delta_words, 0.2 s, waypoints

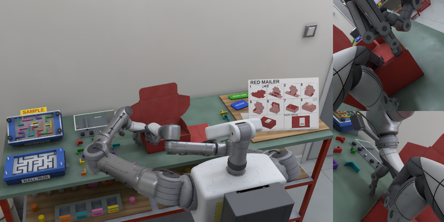R -80 1183 1434, -22 94 27, -57 -35 74, 0, tips 22 47 87, 18 53 135, 6 47 81, -11 44 72. L -106 1245 1488, 16 99 5, -94 17 -29, 44, tips 14 -21 134, 25 -81 135, 7 -81 135, -11 -82 131. Base. Camera 1274, 1 57 82, 100 -1 0

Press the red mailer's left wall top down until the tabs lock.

R down 9 away 4 tipnear 1 tipright 1t500500500i499507502m500500500r500500500 L up 26 near 1 tipnear 1 tipleft 2 close 1t500500500i500500500m500500500r500501500 B500500500
